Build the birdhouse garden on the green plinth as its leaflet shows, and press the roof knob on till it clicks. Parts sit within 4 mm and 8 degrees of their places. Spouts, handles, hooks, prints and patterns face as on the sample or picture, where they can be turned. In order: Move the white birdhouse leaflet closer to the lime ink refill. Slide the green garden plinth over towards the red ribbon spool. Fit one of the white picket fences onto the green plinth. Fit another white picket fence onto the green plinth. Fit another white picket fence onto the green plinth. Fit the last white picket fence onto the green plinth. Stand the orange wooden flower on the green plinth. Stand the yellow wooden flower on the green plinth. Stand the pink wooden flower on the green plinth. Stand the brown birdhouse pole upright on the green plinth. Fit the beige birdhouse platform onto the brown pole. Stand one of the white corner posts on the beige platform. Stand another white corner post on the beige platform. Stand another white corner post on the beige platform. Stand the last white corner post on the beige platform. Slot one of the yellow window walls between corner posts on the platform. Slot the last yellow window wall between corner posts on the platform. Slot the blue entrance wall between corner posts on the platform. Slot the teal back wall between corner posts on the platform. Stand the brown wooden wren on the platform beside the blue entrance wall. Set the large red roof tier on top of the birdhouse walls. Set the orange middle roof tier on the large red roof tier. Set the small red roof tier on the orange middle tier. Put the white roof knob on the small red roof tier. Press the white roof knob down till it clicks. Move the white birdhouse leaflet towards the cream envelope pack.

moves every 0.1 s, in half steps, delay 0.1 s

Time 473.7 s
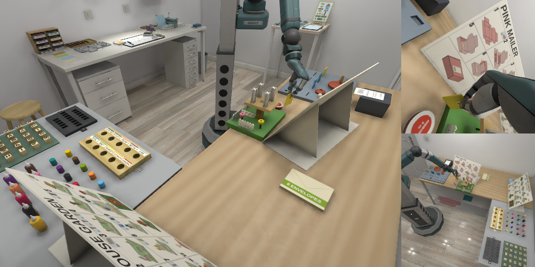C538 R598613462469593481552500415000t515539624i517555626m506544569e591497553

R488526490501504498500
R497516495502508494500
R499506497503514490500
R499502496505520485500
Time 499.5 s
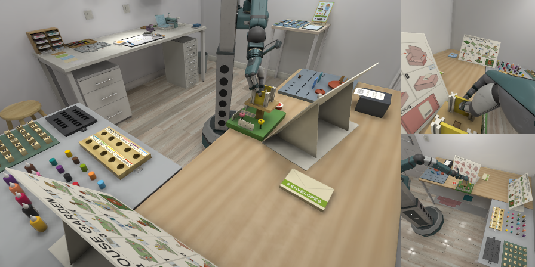C538 R558598441534586463432495427001t516534624i516557625m506543569e569502553

Rt500497500i499505500m500500502
Rm500500502
Rm500500502
R500488500m500500502
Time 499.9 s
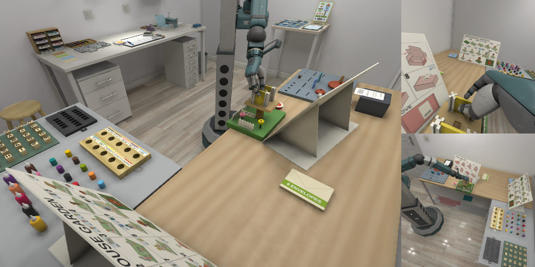C538 R558598441534586463432495427007t516531624i515563625m506543571e569502553

R500470500m500500502
R512460510501494504500m500500502
R530460524503488509500
R551470539504480514500
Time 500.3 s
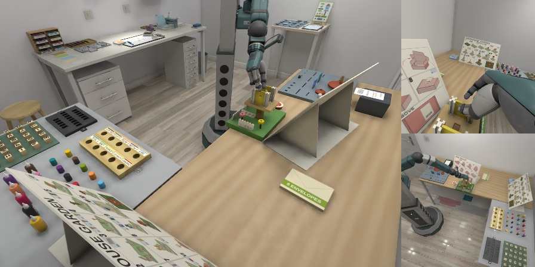C538 R560591443533588465436494424007t516531624i515563625m507543574e571495555

R566482550505474518500
R574496557504470520500
R578504558504470520500
R576508558504470520500
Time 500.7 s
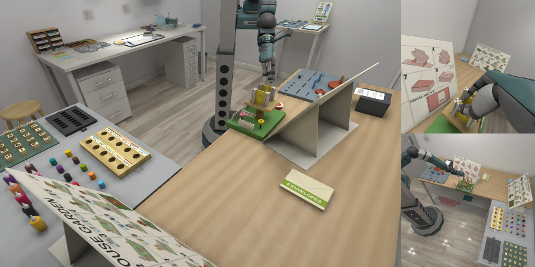C538 R574589455526593473454488412007t516531624i515562625m507543574e577485560

R576510558504468520500
R574512557504468520500
R574512559504468520500
R572512558502468520500
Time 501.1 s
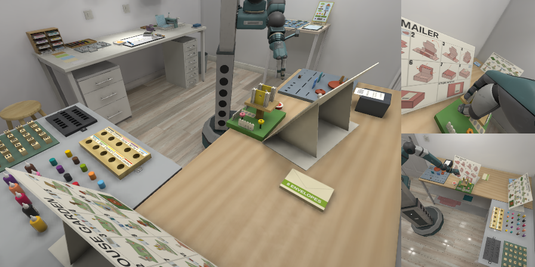C538 R589592468517597481477485404007t516531624i515562625m507543574e583479564

R572512556500468519500
R571514554500468519500
R569514553500468519500
R569514555500468519500
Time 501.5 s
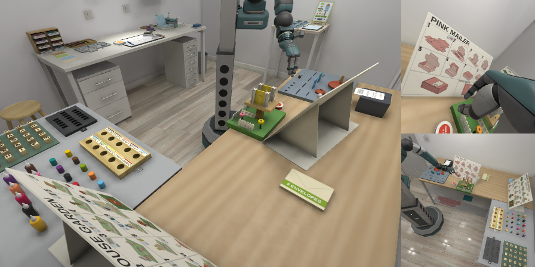C538 R603595479507598483503483402007t516531624i515562625m507543574e590476567

R567514555500468519500
R567514553500468519500
R567518553498468518500
R566520550498466518500
